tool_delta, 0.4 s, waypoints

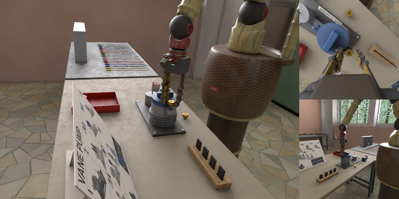R 114 362 775, 0 100 0, 82 0 -58, 43. Base. Camera 515, 3 43 90, 100 -7 0

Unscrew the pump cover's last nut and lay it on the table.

R501500499500500500460 B500500500
